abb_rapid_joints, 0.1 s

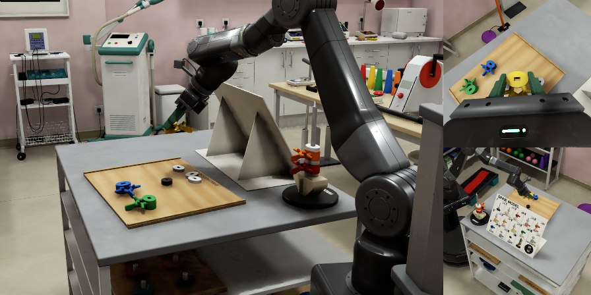R joints -34 42 60 31 49 -53, 622 420 180, 20 61 -77, 95 -31 0, 46. Torso joints 460. Base. Camera -787 415 528, 95 -9 -29, -10 -100 0
MoveAbsJ [-34.2,42.2,60.3,31.4,48.5,-52.7], vmax, fine, tool0;
g_MoveTo 45.7;
Set_torso [459.7];
Set_base [0.0,0.0,0.0];

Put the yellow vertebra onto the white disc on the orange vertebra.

MoveAbsJ [-35.1,37.0,66.6,25.6,42.7,-41.0], vmax, fine, tool0;
g_MoveTo 35.9;
